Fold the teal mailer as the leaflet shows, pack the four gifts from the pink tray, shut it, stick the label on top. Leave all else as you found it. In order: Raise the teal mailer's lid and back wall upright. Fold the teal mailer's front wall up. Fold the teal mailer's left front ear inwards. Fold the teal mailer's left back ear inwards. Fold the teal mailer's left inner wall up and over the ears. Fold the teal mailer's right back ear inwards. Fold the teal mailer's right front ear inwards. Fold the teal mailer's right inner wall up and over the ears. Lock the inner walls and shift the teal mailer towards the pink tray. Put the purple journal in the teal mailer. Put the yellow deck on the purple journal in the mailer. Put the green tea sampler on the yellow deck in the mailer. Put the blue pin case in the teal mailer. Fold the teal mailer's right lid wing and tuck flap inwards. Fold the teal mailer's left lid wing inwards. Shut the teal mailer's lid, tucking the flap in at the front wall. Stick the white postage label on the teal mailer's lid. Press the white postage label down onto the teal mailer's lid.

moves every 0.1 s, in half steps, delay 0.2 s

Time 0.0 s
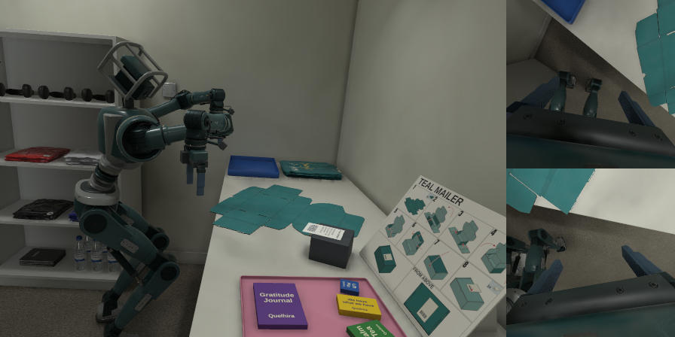C514 R457583501500600500542500409110e471540574 L458571649500600501543501410110e410528704

hold
B501500497
B503501490
B505503480
B507504470
B510505459
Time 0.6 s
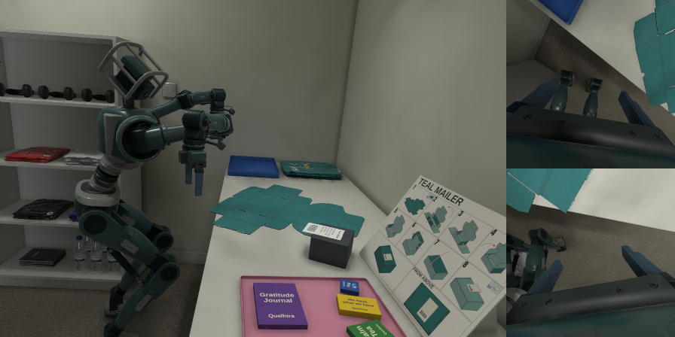C514 R455583499500600500540500408110e471540572 L460571647500600501540501409110e413528704

B513506451
B515507442
B516507437
B518508430
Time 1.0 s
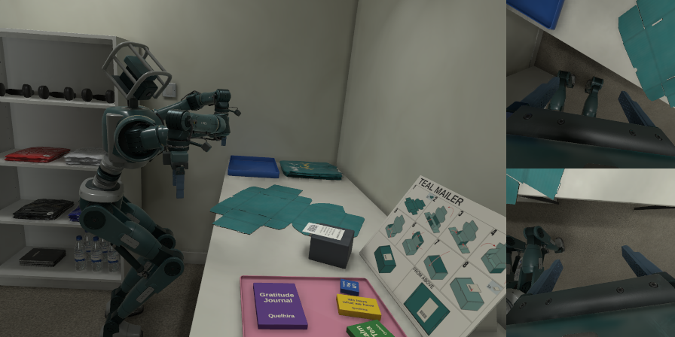C514 R442583491500600500526500404110e467540561 L468571637500600501527501404110e429528700

B519509426
B521509421
B521509421
B521509420
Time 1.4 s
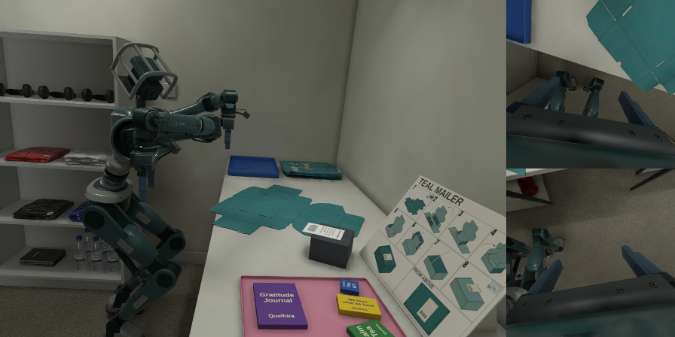C514 R419583483500600500505500400110e459540545 L476571619500600501505501400110e453528689

B521509419
B520509420
B519508425
B518508428
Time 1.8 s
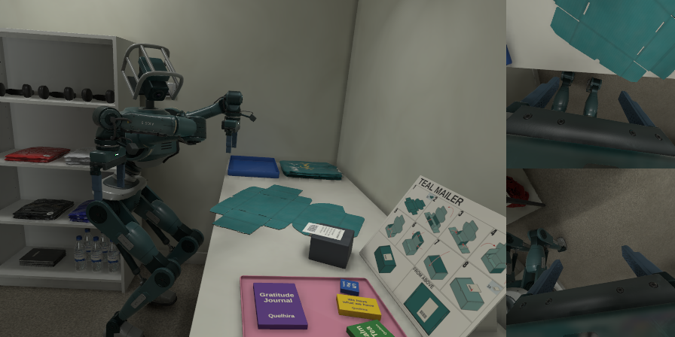C514 R393583479500600500481500402110e447540530 L481571598500600501481501402110e475528672

B517507435
B515507442
B513506450
B511505458
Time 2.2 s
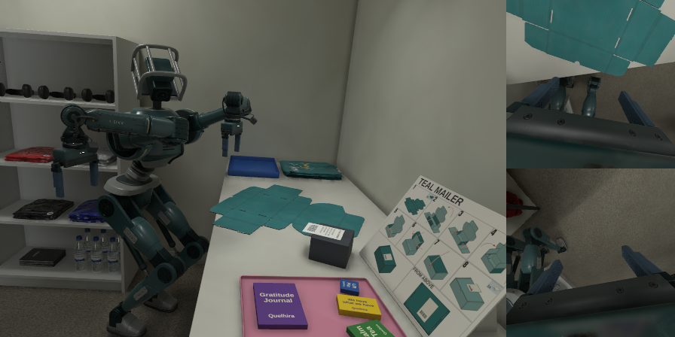C514 R371583481500600500462500408110e435540520 L481571580500600501462501407110e490528653

B508504467
B506503477
B503502487
hold
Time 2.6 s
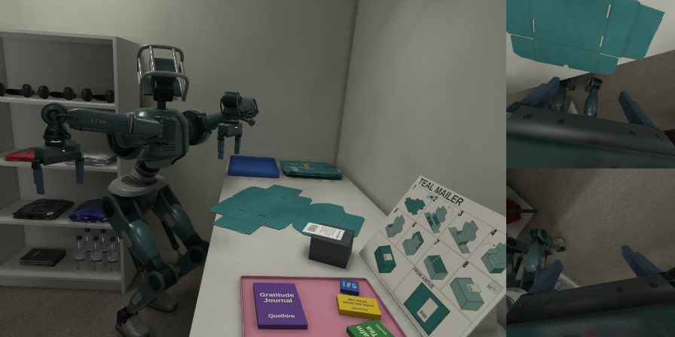C514 R360583484500600500452500412110e427540516 L480571571500600501453501412110e496528643

hold
hold
hold
hold
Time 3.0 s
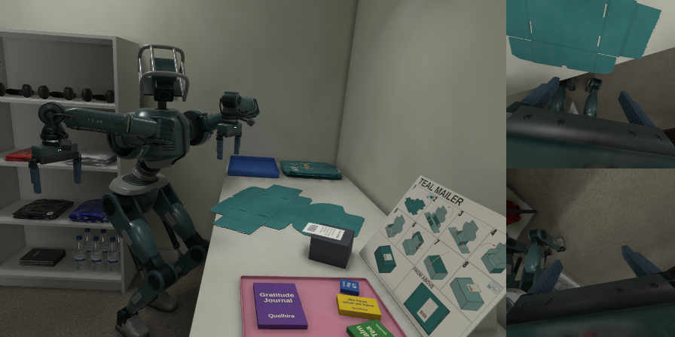C514 R360583484500600500452500413110e427540516 L480571570500600501452501412110e497528642

L499500499
L494502497499496504500
L486502494496494510500
L477502491494490517500e503502503
L468502487493486521500e501500504
L461502483493480527500e503502506
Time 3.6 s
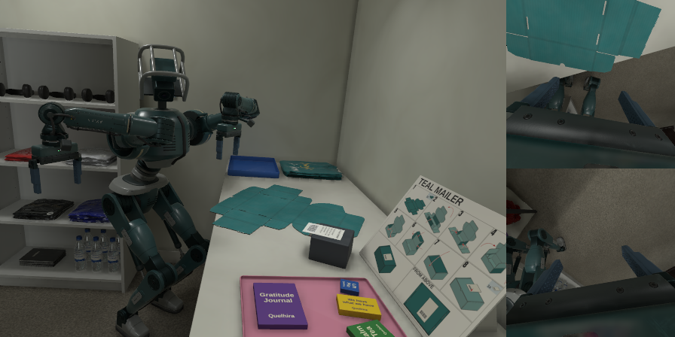C514 R360583484500600500452500413110e427540516 L478571569495600498455497411110e497529642

L455498480491476534500e506506506
L448492476491470540500e507508507
L444484471494466545500e507510507
L442476467495462552500e508510509
